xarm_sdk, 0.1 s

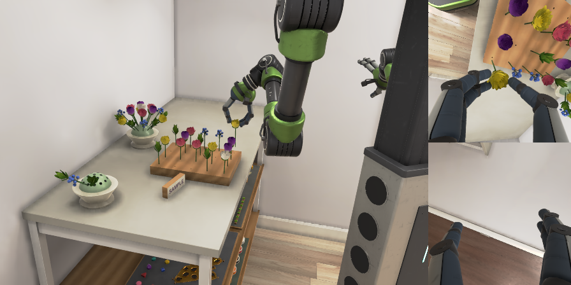R 537 -381 1162, 94 -25 -22, 29 31 90, 126, tips 0 -75 146, 12 74 147, -12 74 147. L 547 182 1020, 16 13 -98, 31 94 18, 28, tips 0 23 145, 12 -22 146, -12 -21 146. Base. Camera -649 676 1471, 87 -30 -39, -31 -95 3
right.set_servo_cartesian([536.5, -381.4, 1161.9, 103.6, 21.4, 80.1])
right.set_gripper_position(850)
right.move_thumb(0.0, -74.9, 145.6)
right.move_index(11.5, 73.7, 146.7)
right.move_middle(-11.5, 73.7, 146.7)
left.set_servo_cartesian([546.7, 181.6, 1019.7, 169.7, 6.4, 160.7])
left.set_gripper_position(187)
left.move_thumb(0.0, 23.4, 145.4)
left.move_index(11.5, -22.3, 146.0)
left.move_middle(-11.5, -20.7, 146.3)
base.move(0.0, 0.0, 0.0)

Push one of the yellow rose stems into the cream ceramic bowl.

right.set_servo_cartesian([536.7, -381.3, 1161.9, 103.6, 21.5, 80.1])
right.move_index(11.5, 73.6, 146.8)
right.move_middle(-11.5, 73.6, 146.8)
left.set_servo_cartesian([532.7, 204.7, 1058.5, 169.4, 9.0, 164.2])
left.set_gripper_position(88)
left.move_thumb(0.0, 17.4, 144.0)
left.move_index(11.5, -19.1, 145.4)
left.move_middle(-11.5, -16.6, 145.0)
base.move(0.0, 0.1, 0.0)
